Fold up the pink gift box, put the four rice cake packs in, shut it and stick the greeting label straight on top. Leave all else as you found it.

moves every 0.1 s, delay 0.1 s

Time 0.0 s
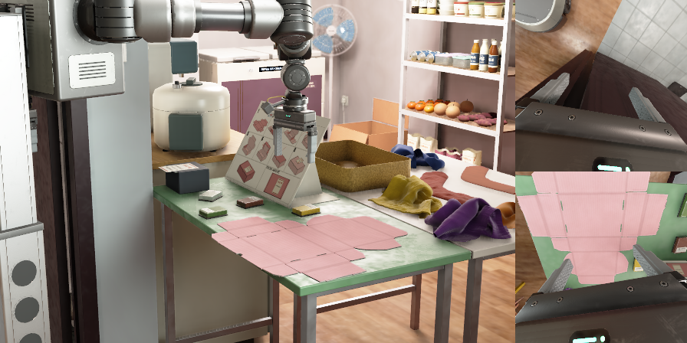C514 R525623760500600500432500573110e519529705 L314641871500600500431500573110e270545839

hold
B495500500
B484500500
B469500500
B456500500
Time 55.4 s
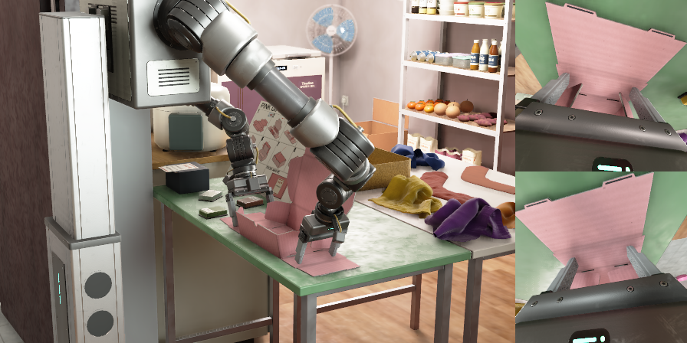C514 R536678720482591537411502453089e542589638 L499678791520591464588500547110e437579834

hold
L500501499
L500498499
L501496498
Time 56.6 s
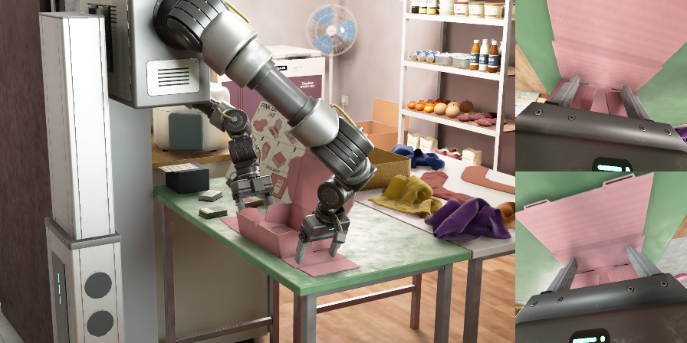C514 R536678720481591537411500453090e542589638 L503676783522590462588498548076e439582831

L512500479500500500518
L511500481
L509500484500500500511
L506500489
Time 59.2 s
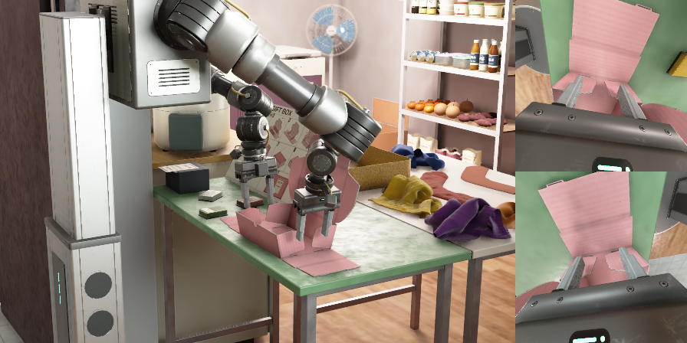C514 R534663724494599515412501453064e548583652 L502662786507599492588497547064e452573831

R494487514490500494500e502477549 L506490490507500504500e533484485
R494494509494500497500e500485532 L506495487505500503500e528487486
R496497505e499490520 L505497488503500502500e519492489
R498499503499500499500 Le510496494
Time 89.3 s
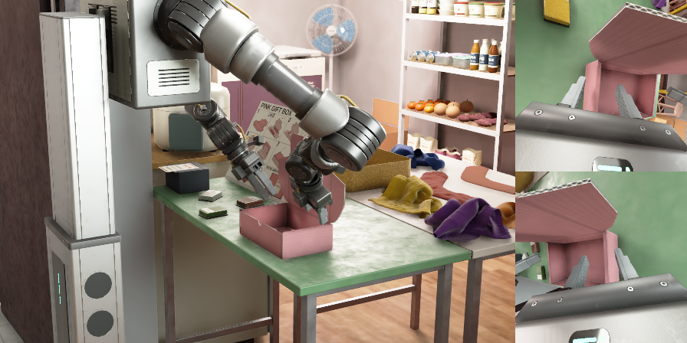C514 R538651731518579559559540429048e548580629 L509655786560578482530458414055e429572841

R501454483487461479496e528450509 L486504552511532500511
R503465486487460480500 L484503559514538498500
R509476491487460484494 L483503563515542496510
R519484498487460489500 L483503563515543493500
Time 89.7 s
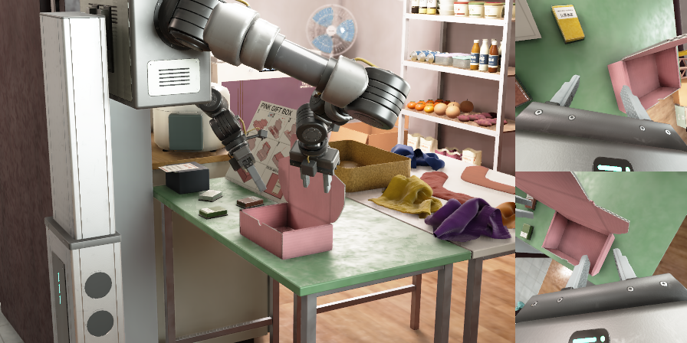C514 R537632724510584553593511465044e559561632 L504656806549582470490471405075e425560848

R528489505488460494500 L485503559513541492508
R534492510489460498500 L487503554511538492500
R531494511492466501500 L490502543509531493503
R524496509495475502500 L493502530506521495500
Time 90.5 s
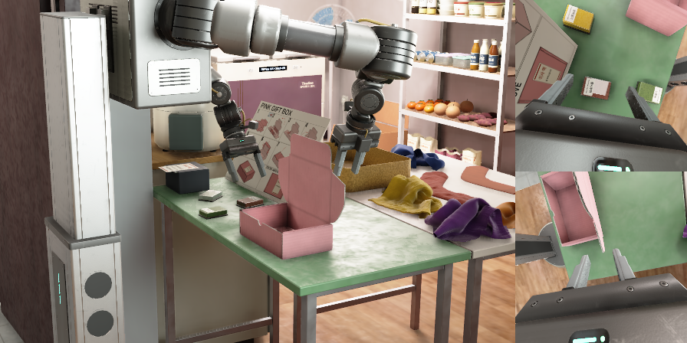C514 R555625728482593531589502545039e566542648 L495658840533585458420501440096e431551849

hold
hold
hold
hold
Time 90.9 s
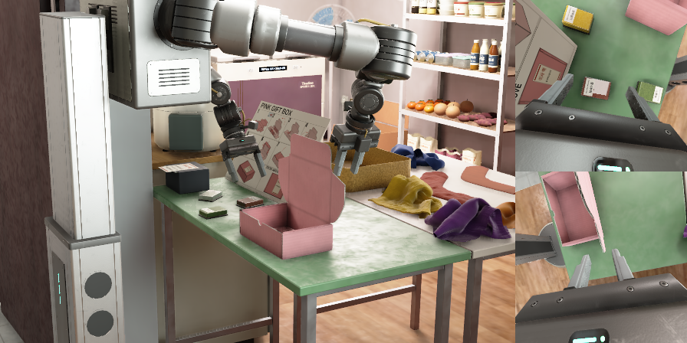C514 R555625728482593531589502545039e566543648 L495658840533585458420501440096e431551849

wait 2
L500500501
L499501501
hold
R500500500
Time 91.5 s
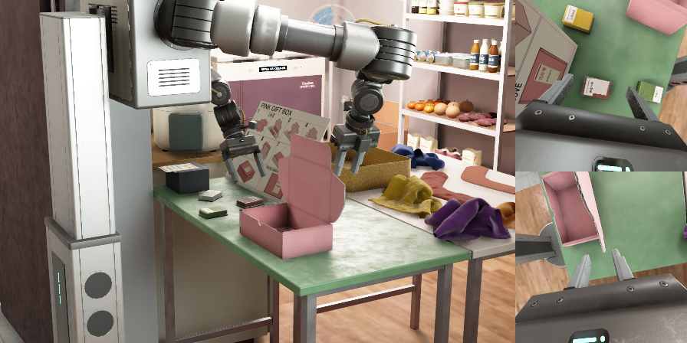C514 R555625728482593531589502545039e566543648 L495658840533585458420501440096e431552849

hold
hold
L500508500
L501517500500500501497
L501525500
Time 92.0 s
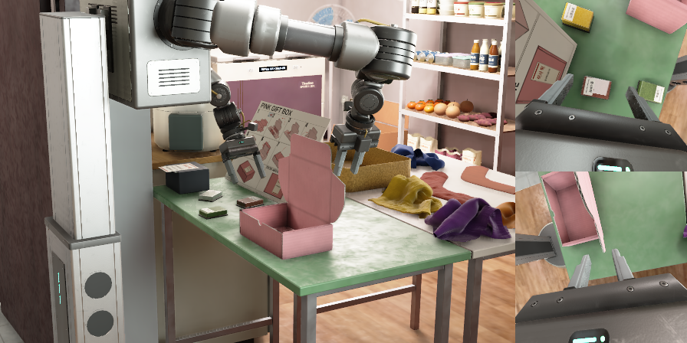C514 R555625728482593531589502545039e566543648 L495660840532585458420500440096e432552849

L502529501
L500529500
L500525500
L500520500500499499497
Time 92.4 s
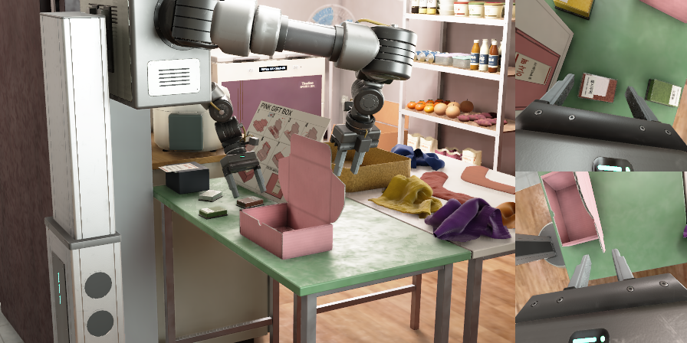C514 R555625728482593531589502545039e566543648 L495673841532585458420500440093e438564843

L500515500
L499509500
hold
L500500500
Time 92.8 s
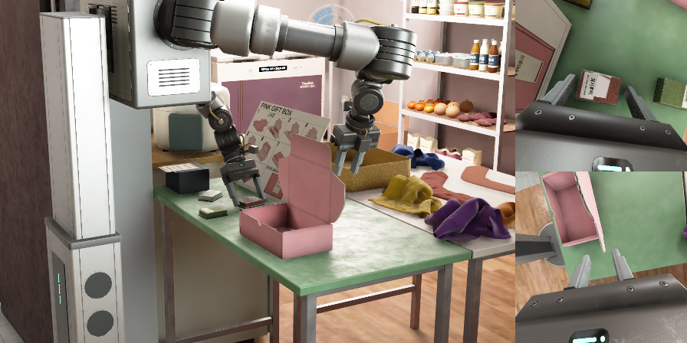C514 R555625728482593531589502545039e566543648 L495677841533584458421500439090e439568841

L500499500500500500497
hold
L500500500500500500497
hold
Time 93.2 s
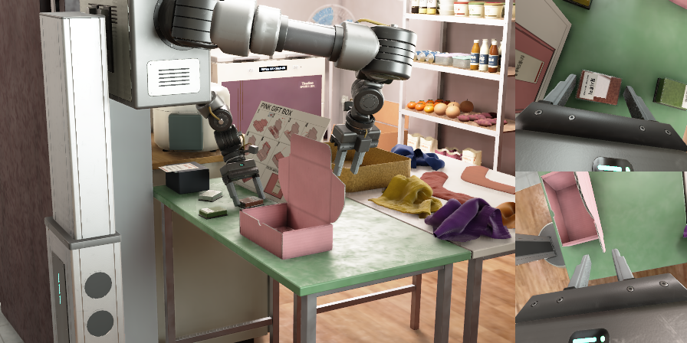C514 R555625728482593531589502545039e566543648 L495677841533584458421500439084e439568841

L500500500500500500497
hold
L500500500500500500497
hold
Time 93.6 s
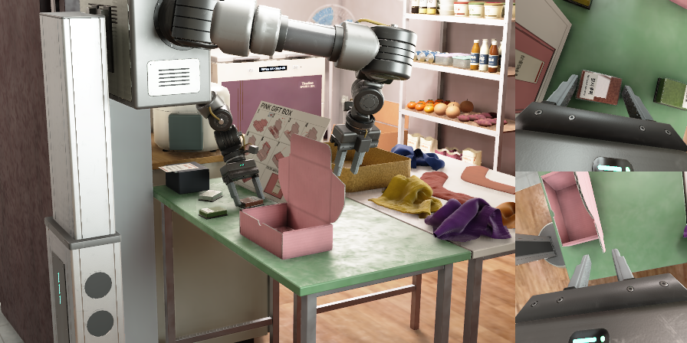C514 R555625728482593531589502545039e566543648 L495677841533584458421500439078e439568841

L500500500500500500497
hold
L499500500501500500497
hold
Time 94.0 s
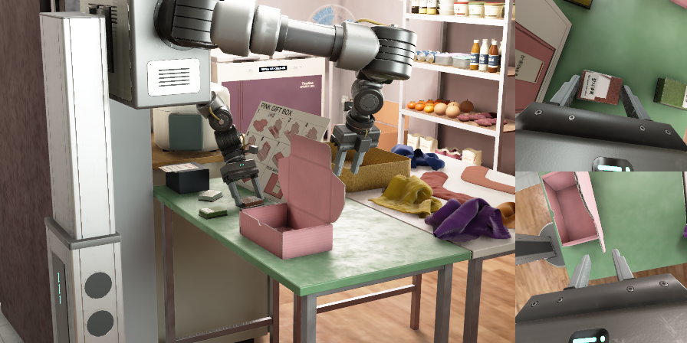C514 R555625728482593531589502545039e566543648 L495677841533584458421500439074e439568840

L500500500500500500497
hold
L500500499500500500497
hold
L500500500500500500497
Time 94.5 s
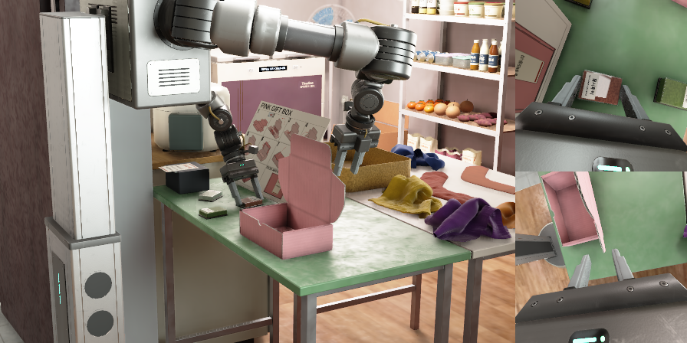C514 R555625728482593531589502545039e566543648 L495677841533585458421501439071e439568841

hold
hold
L500500500500500500497
hold
hold
L501500501
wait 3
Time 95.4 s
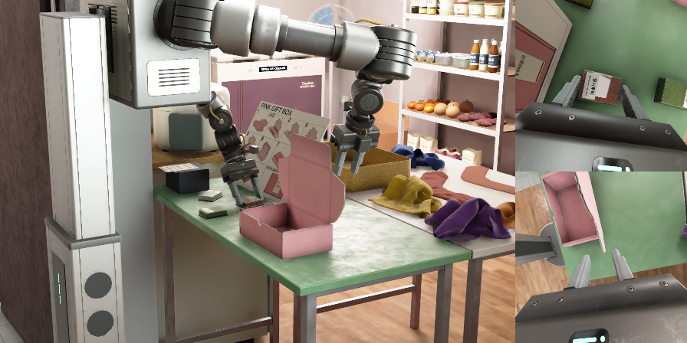C514 R555625728482593531589502545039e566543648 L495677841533585458421500439070e439568840

L500488499
L500476497
L500462496
L499456494
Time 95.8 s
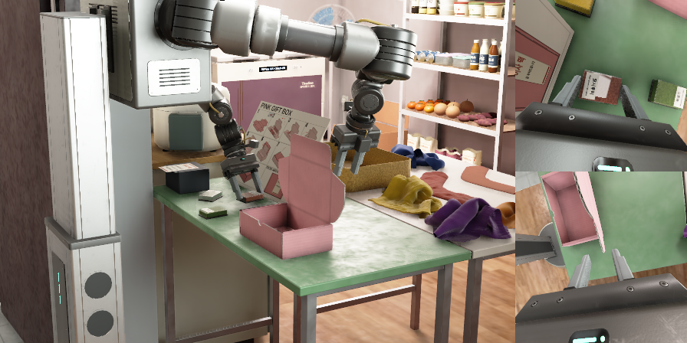C514 R555625728482593531589502545039e566543648 L495671840533585458421500439070e437563843

L499458492
L499467488500499501500e488472511
L498478479500495502500
L497483468501489503500
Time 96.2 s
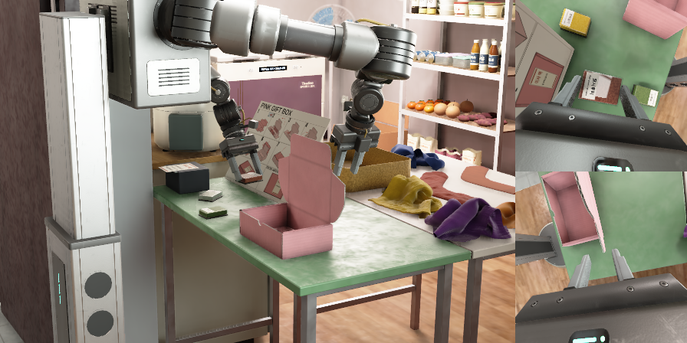C514 R555625728482593531589502545039e566543648 L495655836533585459422500438070e430550850

L495486454502483505500
L495487444503479505500
L496489436503475505500
L499491435503473504500e515510495
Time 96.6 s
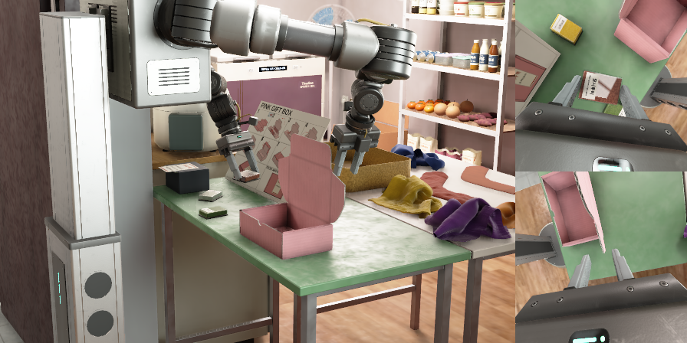C514 R555625728482593531589502545039e565543648 L493650816536589471440498420070e424547852

L505493436502473503500e531515490
L511495441502473502500e547518483
L519497446502474500500
L526500450502475499500
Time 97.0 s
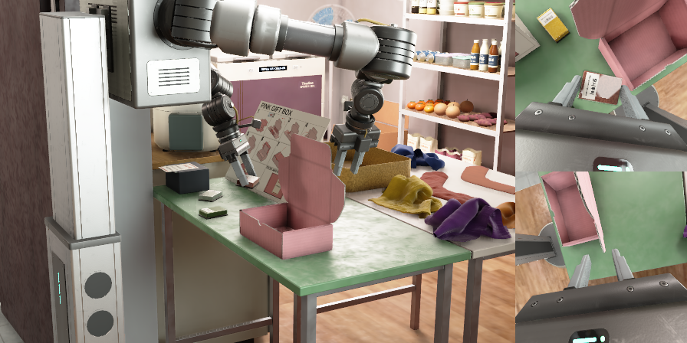C514 R555625728482593531589502545039e566542648 L497647788541591492480500402070e442555845

L533502450501475498500
L539503448501473497500
L542504447501473496500e578520419
L544505449501474495500e566517413
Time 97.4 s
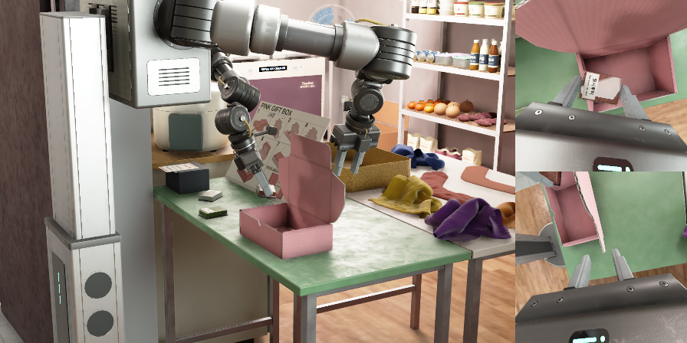C514 R555625728482593531589502545039e566543648 L510649769544590507512501401070e465562828

L540506455501477494500e549513418
L535507463501480494500
L529509475501485495500
L522513487501490497500
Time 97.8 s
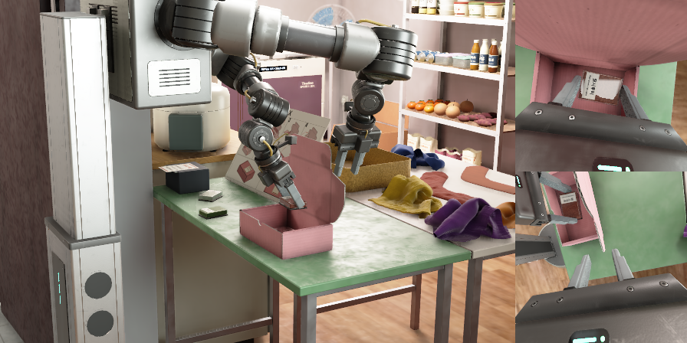C514 R555625728482593531589502545039e566543648 L526651751547586522542500409070e487568796

L515523498500495499500
L511534505500498500500
L506537507
L503534505
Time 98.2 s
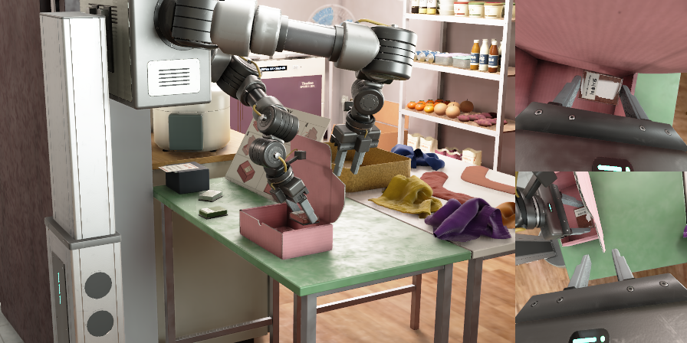C514 R555625728482593531589502545039e566543648 L533662749547585525548500412070e488572788

L501530503
L500525502
L499519502
L500513501500500500516
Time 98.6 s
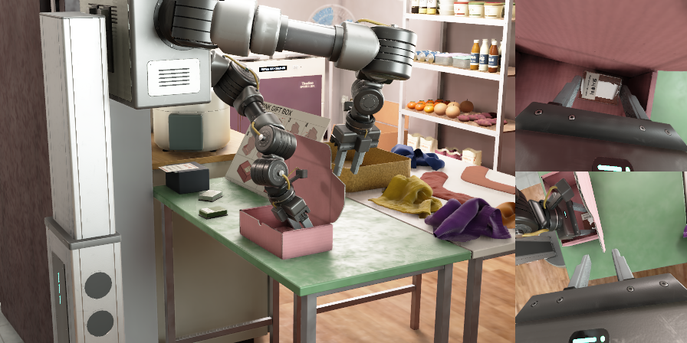C514 R555625728482593531589502545039e566543648 L533674750547585525548500412070e486577785

L500506501
hold
hold
hold
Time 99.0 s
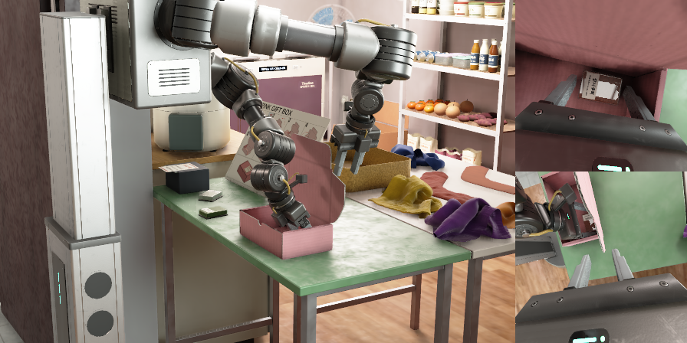C514 R555625728482593531589502545039e566543648 L533676750547585525548500412086e485578784

R500500500
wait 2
L500491500e503494502
L500480500e505490505
L500469500
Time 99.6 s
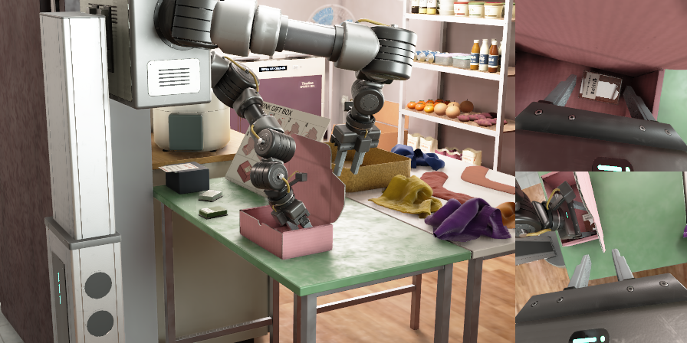C514 R555625728482593531589502545039e566543648 L533674750547585525548500412086e486577784

L498463499
L495460498
L490462496
L485472500501501501500e506488503
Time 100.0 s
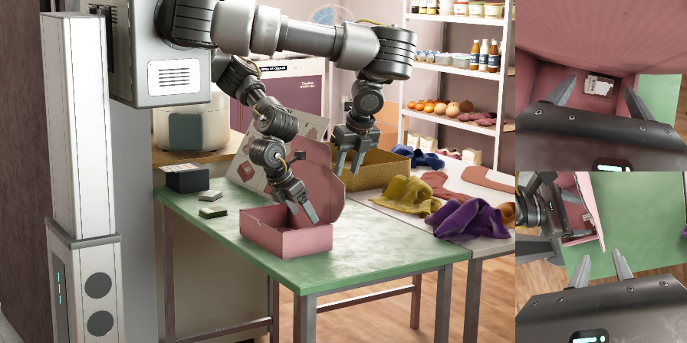C514 R555625728482593531589502545039e566543648 L531658750547585525548499412086e487573789

L482484508501503502500e507482507
L476491521501505504500e507473517
L470494533501507506500e504467528
L464495544502510508500e494469542
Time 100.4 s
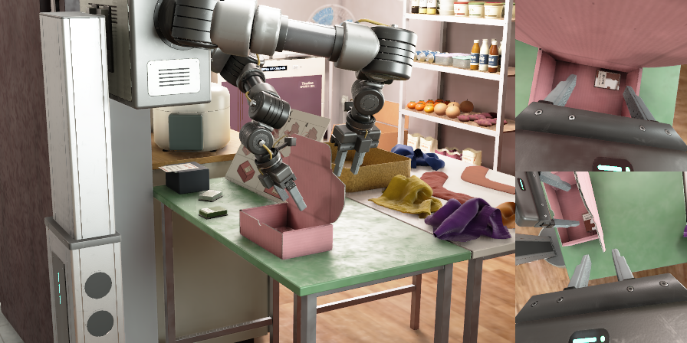C514 R555625728482593531589502545039e565543648 L523652755545586523543502410086e490565793

L460496550502511510503e481477555
L458497556501512510500e467479566
L458498559500513510504
L459498560500514509500
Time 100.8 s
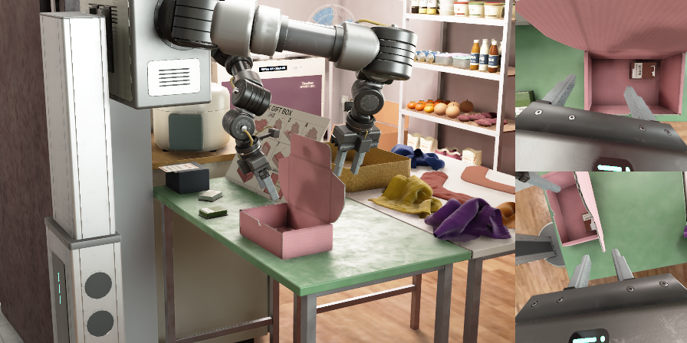C514 R555625728482593531589502545039e566543648 L507650776537591518527508404090e483555814

L462498558500514509500e431488564
L466499554500513508500e431490552
L470500552500512507500
L472502552499512506503
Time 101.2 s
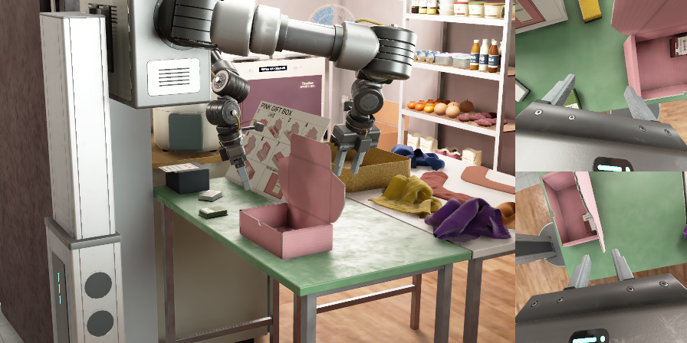C514 R555625728482593531589502545039e566543648 L490649803528595511504511401090e450547844

L473504553499512506500e437492526
L473507557499513507500e442494519
L472509559499514507500e453491513
L473509560498514506500
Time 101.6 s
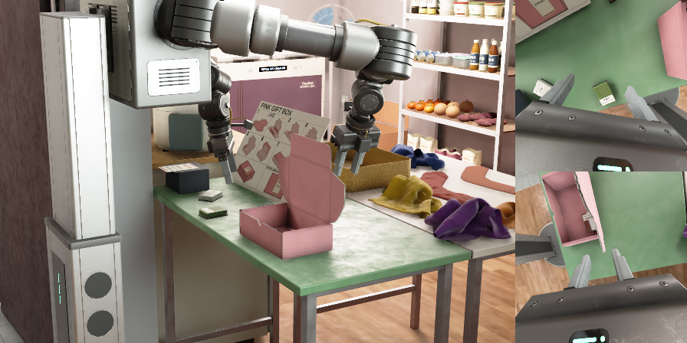C514 R555625728482593531589502545039e566543648 L480652823521598506488509401093e431544851

L475510558498513506500
L477510554499512506500e477499503
L479510551499511505503e485503501
L481509543498510504500
